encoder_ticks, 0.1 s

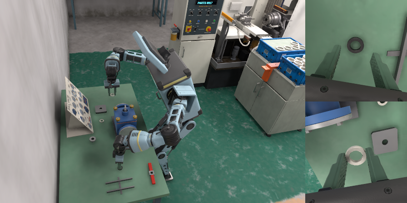R joints 120 29 -87 105 -83 95 -13, 460 -99 213, 0 0 -100, 100 -1 0, 33. L joints 122 65 -118 92 93 -68 10, 497 441 52, 1 -1 -100, 27 96 -1, 51. Torso joints 428. Base. Camera 651 1382 1357, -26 -73 -63, -96 28 8
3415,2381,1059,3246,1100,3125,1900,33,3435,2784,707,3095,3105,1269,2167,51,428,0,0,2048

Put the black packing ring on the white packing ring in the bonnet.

3448,2303,1064,3226,1134,3126,1960,0,3436,2784,708,3096,3105,1269,2168,51,427,0,0,2048
